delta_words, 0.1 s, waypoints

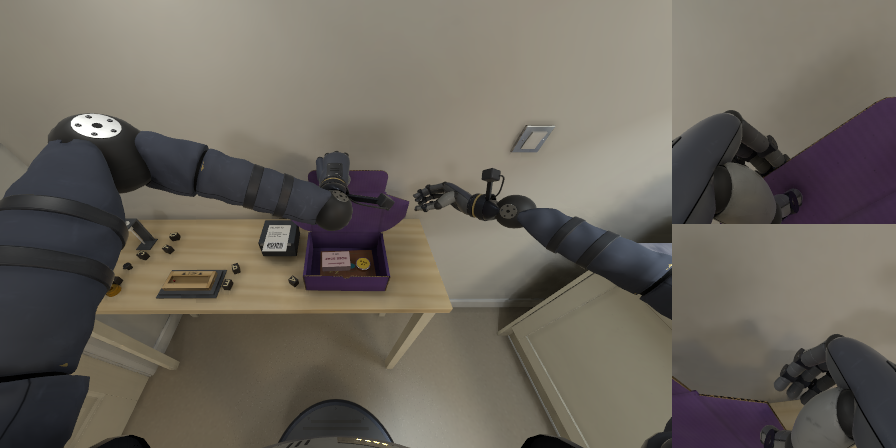R 240 420 497, -83 53 18, 21 -1 98, 34, tips 15 23 124, 21 71 126, 4 72 125, -12 72 122, -27 74 109. L 12 339 510, 1 71 70, -1 70 -71, 2, tips 15 -34 123, 20 -52 124, 4 -51 124, -13 -52 122, -28 -63 109. Base. Head 0 46. Camera 647, 0 72 70, 100 0 0

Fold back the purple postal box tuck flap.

R right 0 tipright 1 open 1t500500500i500500499m500501501r500500500l500500500 L down 2 near 4 tipaway 0 close 2t502480492i500509496m500504498r501505498l500499501 B500500499 E501500
